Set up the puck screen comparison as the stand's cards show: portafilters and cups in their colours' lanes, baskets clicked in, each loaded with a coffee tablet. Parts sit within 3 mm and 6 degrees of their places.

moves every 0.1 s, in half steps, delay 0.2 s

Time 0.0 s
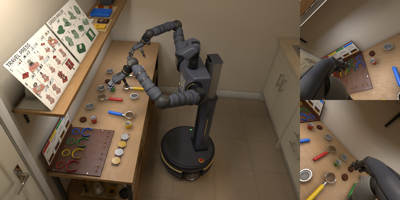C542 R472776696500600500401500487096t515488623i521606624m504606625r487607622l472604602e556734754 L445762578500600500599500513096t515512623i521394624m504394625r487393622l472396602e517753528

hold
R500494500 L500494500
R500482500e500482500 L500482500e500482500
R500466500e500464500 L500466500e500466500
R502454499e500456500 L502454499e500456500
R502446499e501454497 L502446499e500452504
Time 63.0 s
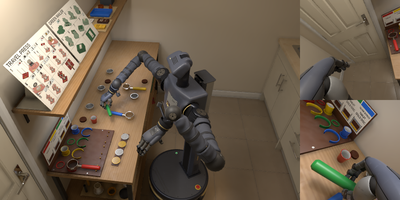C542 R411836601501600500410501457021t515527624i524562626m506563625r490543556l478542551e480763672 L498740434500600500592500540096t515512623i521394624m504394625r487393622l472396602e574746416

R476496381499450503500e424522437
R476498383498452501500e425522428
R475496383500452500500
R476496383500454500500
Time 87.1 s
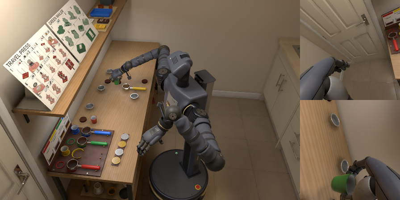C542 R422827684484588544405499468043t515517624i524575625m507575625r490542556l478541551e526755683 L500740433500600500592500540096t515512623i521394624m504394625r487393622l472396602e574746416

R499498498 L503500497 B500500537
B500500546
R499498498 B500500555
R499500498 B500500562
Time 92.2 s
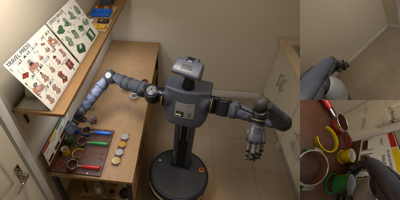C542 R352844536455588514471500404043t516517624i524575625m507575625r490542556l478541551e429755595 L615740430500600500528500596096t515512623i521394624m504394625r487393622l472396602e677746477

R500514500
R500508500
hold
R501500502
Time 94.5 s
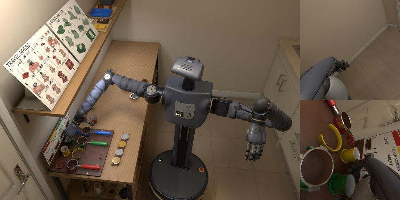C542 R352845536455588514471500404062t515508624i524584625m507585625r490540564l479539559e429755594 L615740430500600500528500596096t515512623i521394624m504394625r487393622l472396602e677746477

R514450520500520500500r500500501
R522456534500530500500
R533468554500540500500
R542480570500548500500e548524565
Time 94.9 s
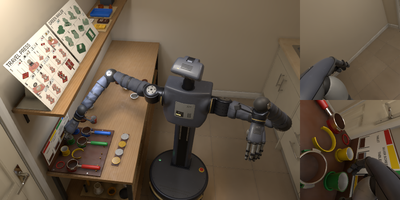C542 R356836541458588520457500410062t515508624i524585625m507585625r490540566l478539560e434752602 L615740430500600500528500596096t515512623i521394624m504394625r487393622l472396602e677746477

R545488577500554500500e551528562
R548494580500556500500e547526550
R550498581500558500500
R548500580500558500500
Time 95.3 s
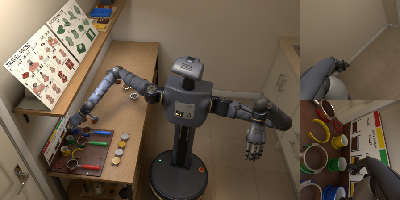C542 R366832558468588535426500433062t515508624i524585625m507585625r490540566l478539560e445757615 L615740431500600500528500596096t515512623i521394624m504394625r487393622l472396602e677746477

R549502582502558499500
R550504586502558499500e535508525
R547508585500554500500e535510525
R542514576500546500500e528514517
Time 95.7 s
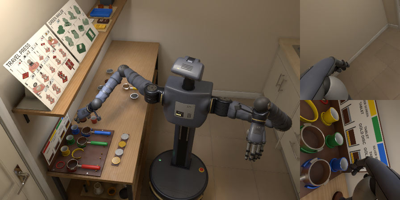C542 R377833576485588545405499470062t515508624i524585625m507585625r490540566l478539560e453759622 L615740430500600500528500596096t515512623i521394624m504394625r487393622l472396602e677746477

R531524552501532497500
R518526530501516497500
R506516510
R501504502
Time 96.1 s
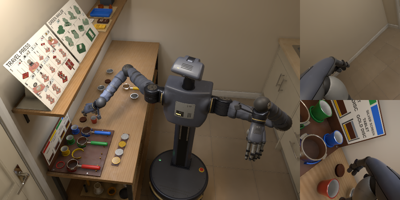C542 R385836588497589546400500494062t515508624i524585625m507585625r490540566l478539560e458762625 L615740431500600500528500596096t515512623i521394624m504394625r487393622l472396602e677746477

hold
hold
hold
hold
R498500501
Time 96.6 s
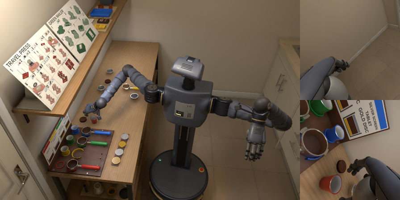C542 R385837589498588547400500495062t515508624i524585625m507585625r490540566l478539560e458762625 L615740430500600500528500596096t515512623i521394624m504394625r487393622l472396602e677746477

R498500501
hold
hold
R500518500
R501536502
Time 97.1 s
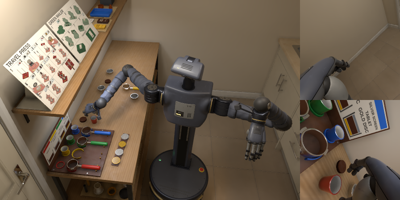C542 R385837589498588547400500495062t515508624i524585625m507585625r490540566l478539560e458762625 L615740430500600500528500596096t515512623i521394624m504394625r487393622l472396602e677746477

R501548502
R501550502
R500540500
R500524500
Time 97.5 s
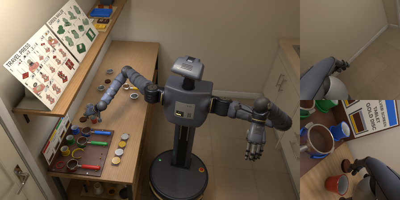C542 R385847589498588547400500495062t515508624i524585625m507585625r490540566l478539560e455764623 L615740430500600500528500596096t515512623i521394624m504394625r487393622l472396602e677746477

R502510499
hold
hold
R500500500
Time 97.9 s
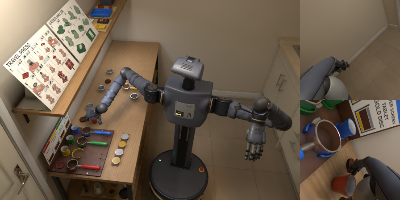C542 R385850589498588547400500495062t515508624i524585625m507585625r490540566l478539560e454766622 L615740430500600500528500596096t515512623i521394624m504394625r487393622l472396602e677746477

Rt500505500i500496500m500496500
Rt500506500i500495500m500495500
Ri500495500m500495500
Rt500505500i500495500m500495500
Rt500504500i500495500m500495500
Rt500504500i500495500m500495500
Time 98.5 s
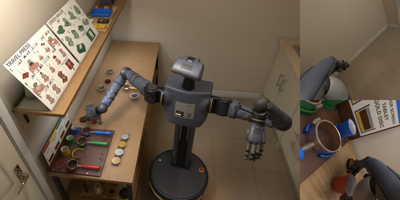C542 R385850589498588547400500495052t515513624i524580625m507580625r490540566l478539560e454766622 L615740430500600500528500596096t515512623i521394624m504394625r487393622l472396602e677746477

Rt500504500i500495500m500495500
Rt500501500i499499500m500499500
Rt500507500i499498500m500498499r500500499l501501499
Rt501512498i499496499m499496498r500500497l501500497
R500498500t501514498i500494499m499494498
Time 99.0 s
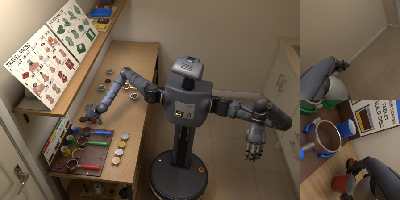C542 R385850589498588547400500495045t515516625i524575626m507576626r490540565l479539559e454766622 L615740430500600500528500596096t515512623i521394624m504394625r487393622l472396602e677746477

R500490500t501514498i500492499m500492498r500500497l501500497
R500476500r500500497l501501497
R500452496500494500500e515484511
R498432490500488500500i499493499r500500497l500500498e521476516
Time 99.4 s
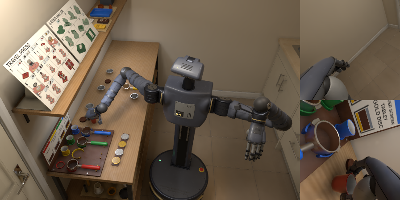C542 R385848589497588547400500494043t515517624i524575626m507576625r490540562l479539556e455765623 L615740430500600500528500596096t515512623i521394624m504394625r487393622l472396602e677746477

R492418473500478500500r500501497l500500498e516466513
R484414453500470500500e503464503 Le499504498
R475430428500468500500e482476487
R468450412500466500500r500501498l500501498e465484477
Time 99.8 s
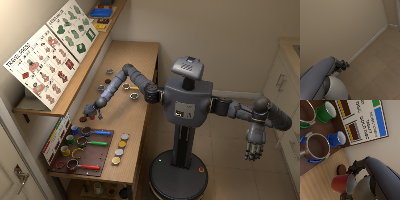C542 R382829581489588545403500476043t515517624i524574626m507575625r490541558l479540553e458758625 L615740430500600500528500596096t515512623i521394624m504394625r487393622l472396602e677746477

R465472402500464500500e452494465
R464486400500464500500e448502458
R464494400500464500500m499493499r499501499l500501499
R463496398499464503500
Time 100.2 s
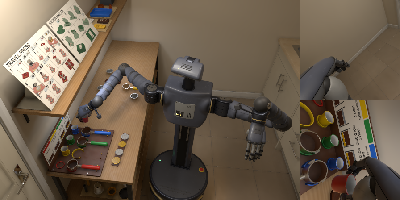C542 R374824560478588541413501451043t515517624i524574626m507575625r490541557l478541551e449756618 L615740430500600500528500596096t515512623i521394624m504394625r487393622l472396602e677746477

R465500398498464501500
R465500398500462500500
R463500398500462500500e456506446
R463500398498462501500e458510441
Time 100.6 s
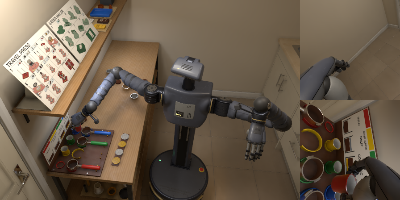C542 R366824537467588534429501429043t515517624i524574626m506575626r490542556l478542551e437756607 L615740430500600500528500596096t515512623i521394624m504394625r487393622l472396602e676746477

R464498400498464501500e459508438
R464500400500464500500e463508431
R462502401501464502500
R462506401499464503500
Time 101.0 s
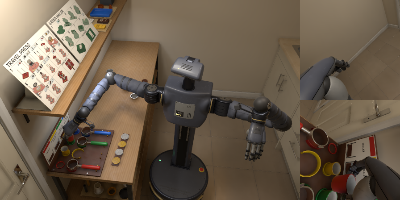C542 R357824515459588523451501413043t515517624i524574626m506575626r490542556l478542551e428758593 L615740430500600500528500596096t515512623i521394624m504394625r487393622l472396602e677746477

R465516402498464501500
R466530406500466500500
R470550422500468500500
R475564441498472501500
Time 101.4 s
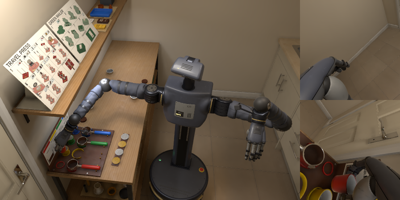C542 R350827496455588513473501404043t515517624i524574626m506575626r490542556l478542551e421760574 L615740430500600500528500596096t515512623i521394624m504394625r487393622l472396602e677746477

R486562469499482503500
R494548490501490502500
R498526501
hold
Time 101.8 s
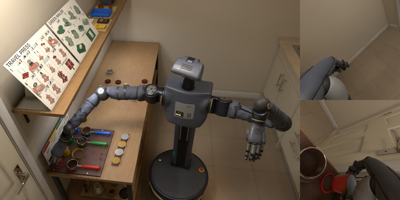C542 R346841487453588506487500401043t515517624i524574626m506575626r490542556l478542551e419764561 L615740430500600500528500596096t515512623i521394624m504394625r487393622l472396602e677746477

hold
hold
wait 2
R503498501
Rt499514498r500501500
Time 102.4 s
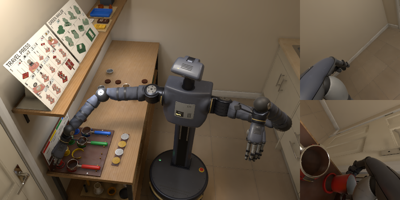C542 R346841487453588506487500401043t515517624i524574626m506575626r490542556l478542551e419765560 L615740430500600500528500596096t515512623i521394624m504394625r487393622l472396602e677746477

hold
hold
R502510499
R501520497
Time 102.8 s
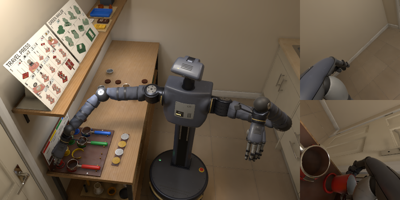C542 R346841487453588506487500401043t514517624i524574626m506575626r490543556l478542551e419765561 L615740430500600500528500596096t515512623i521394624m504394625r487393622l472396602e677746477

R501522497
R500518500
R500514500t502514498m500493498
R500514500
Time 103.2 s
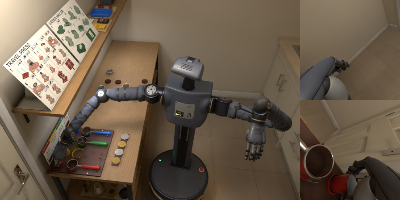C542 R346846487453588506487500401043t514517624i524574626m506575626r490543556l478542551e419766559 L615740430500600500528500596096t515512623i521394624m504394625r487393622l472396602e677746477

R500508500
hold
hold
Rt500507499i499497499m500497499
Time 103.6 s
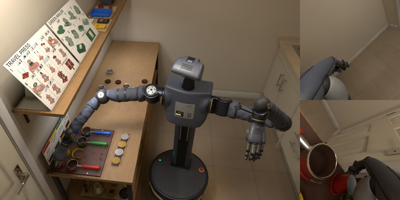C542 R346847487453588506488500401044t514516624i524575625m506576626r490543556l478542551e419767558 L615740430500600500528500596096t515512623i521394624m504394625r487393622l472396602e677746477

Rt499500500i500499500m500499500
Rt500498500i500502500m500501500
Rt500497500i500503500m500503500
Rt500497500i500504500m500504500
Rt500493500i500509500m500508500r500499502l500499501
Rt501495500i500507500r500498504l501498505
Rt501497500r500499503l500499504
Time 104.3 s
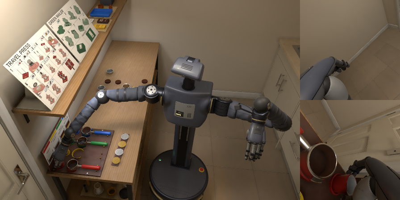C542 R346847487453588506488500401051t514513624i524578625m506579626r490543556l478542551e419767558 L615740430500600500528500596096t515512623i521394624m504394625r487393622l472396602e677746477

Rt501500500r500499506l501498504
Rl501499504
R502498499r500499505l501499504
Rr500500502
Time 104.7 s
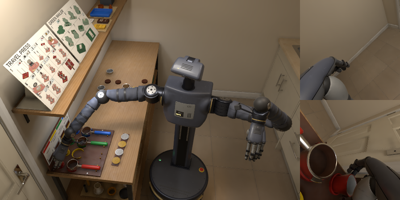C542 R346847487453588506487500401061t515509624i524584625m506585626r490541563l479539556e419767558 L615740430500600500528500596096t515512623i521394624m504394625r487393622l472396602e677746477

R500490500r500500502
R500478500
R504458509l500500501
R512440525
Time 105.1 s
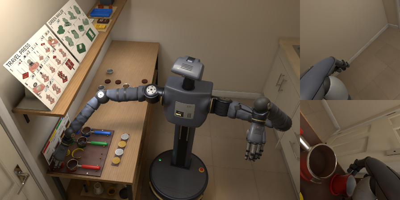C542 R347845487453588506487500401061t515509624i524584625m506585626r490541566l479539559e419766559 L615740430500600500528500596096t515512623i521394624m504394625r487393622l472396602e677746477

R523438549
R535454574
R541472591
R545488596e535482602 Le500500500
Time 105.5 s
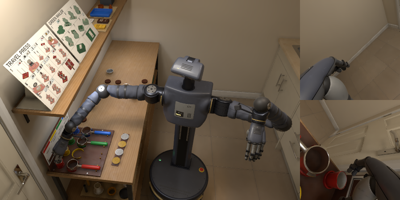C542 R351833497453588506487500401061t515509624i524584625m506585626r490541566l478539560e421760575 L615740430500600500528500596096t515512623i521394624m504394625r487393622l472396602e677746477

R546496598499496498500e539488596
R546500598500492494500e546490592
R545500601500488489500e547500583
R542498599501482485500e550514579
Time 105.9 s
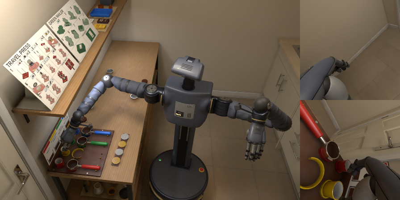C542 R361831518454589505490500400061t515509624i524584625m506585626r490541566l478539560e430757596 L615740430500600500528500596096t515512623i521394624m504394625r487393622l472396602e677746477

R542500599500476483500e555530571
R542500598499474481500
R542500598501474480500
R542500598504474481500
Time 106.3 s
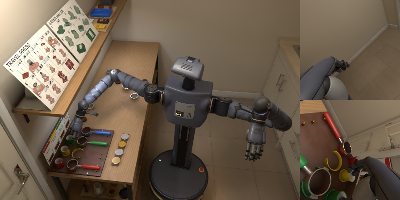C542 R370831536462593499503500400061t515509624i524584625m506585626r490541566l478539560e442762612 L615740430500600500528500596096t515512623i521394624m504394625r487393622l472396602e677745477

R541498596504474481500
R539498596504474481500
R540498598504474481500
R540498598505474481500
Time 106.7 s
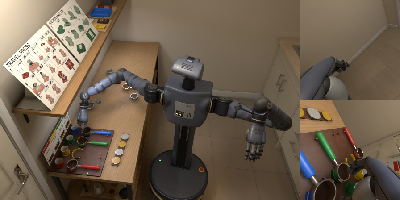C542 R381831560477597495524500403061t515509624i524584625m506585626r490541566l478539560e450765619 L615740430500600500528500596096t515512623i521394624m504394625r487393622l472396602e677746477

R540498598506474483500
R540498598508474482500
R540502594509476484500
R538508588508478486500
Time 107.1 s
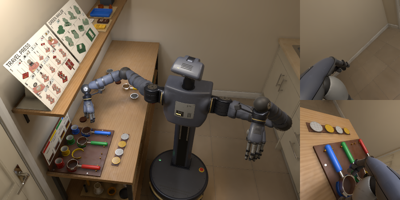C542 R390832578489599495540500408061t515509624i524584625m506585626r490541566l478539560e454764622 L615740430500600500528500596096t515512623i521394624m504394625r487393622l472396602e677746477

R530516574506482489500
R519524549503490492500
R509522522503496497500
R503510507502498499500
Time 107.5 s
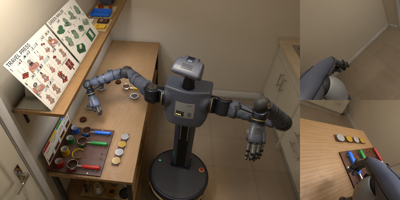C542 R398834596499600499553500415061t515509624i524584625m506585626r490541566l478539560e455764623 L615740430500600500528500596096t515512623i521394624m504394625r487393622l472396602e677746477

hold
hold
hold
hold
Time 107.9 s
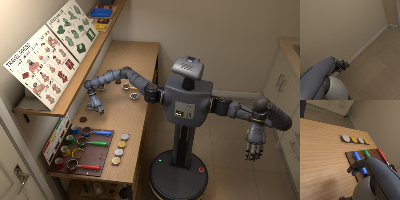C542 R398836597500600500554500416061t515509624i524584625m506585626r490541566l478539560e455765623 L615740430500600500528500596096t515512623i521394624m504394625r487393622l472396602e677746477

R497500499
hold
hold
R500500500
hold
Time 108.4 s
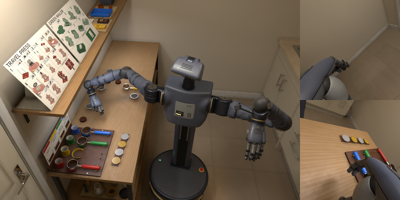C542 R398836597500600500554500416061t515509624i524584625m506585626r490541566l478539560e455765623 L615740430500600500528500596096t515512623i521394624m504394625r487393622l472396602e677746477

hold
B500500497
B500500489
B500500477
R501500502 L498500501 B500500464
R500502504 B500500452
L497500499 B500500442
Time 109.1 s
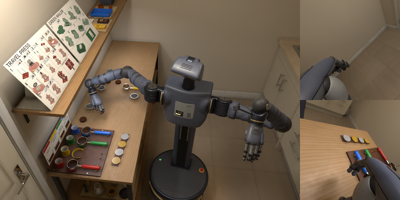C542 R401836607500600500549500413061t515509624i524584625m506585626r490541566l478539560e459765629 L607740427500600500534500594096t515512623i521394624m504394625r487393622l472396602e672746470

R501500502 L497500499 B500500435
B500500430
B500500425
B500500423
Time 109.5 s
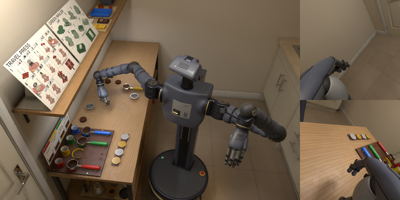C542 R412836633500600500534500406061t515509624i524584625m506585626r490541566l478539560e475765647 L585740421500600500549500587096t515512623i521394624m504394625r487393622l472396602e653745450

B500500423
B500500425
B500500429
B500500436
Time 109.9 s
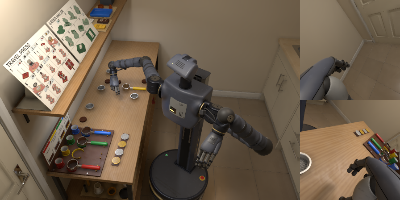C542 R436836669500600500509500400061t515509624i524584625m506585626r490541566l478539560e499765664 L550740419500600500570500572096t515512623i521394624m504394625r487393622l472396602e626745432

B500500444
B500500453
B500500464
R499500498 L502500499 B500500476
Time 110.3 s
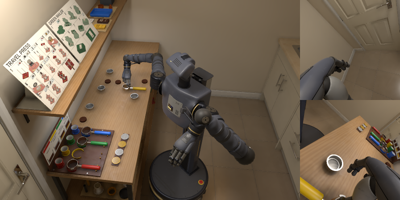C542 R456836687500600500493500400061t515509624i524584625m506585626r490541566l478539560e518765674 L528740423500600500580500560096t515512623i521394624m504394625r487393622l472396602e603745422

B500500489
R497500497 L504500499
hold
hold
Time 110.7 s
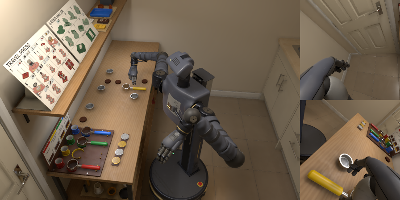C542 R464836693500600500486500401061t515509624i524584625m506585626r490541566l478539560e524765675 L520740425500600500584500555096t515512623i521394624m504394625r487393622l472396602e598746420

hold
R498514501t500502500i500498500m500498500
R497528499t500505500i500495500m500495500
R497540499m500495500
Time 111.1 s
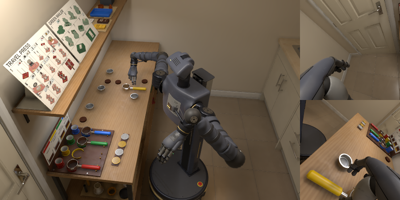C542 R463837693500600500487500401060t515509624i524584625m506584626r490541566l478539560e523765675 L521740425500600500584500555096t515512623i521394624m504394625r487393622l472396602e598746420

R500548500500498500500t500504500i500495500m500494500
R500550500t500504500i500496500
R500550500t500501500i500499500m500499500
R500546500t500507499i500497499m500497499r500500499l500501499
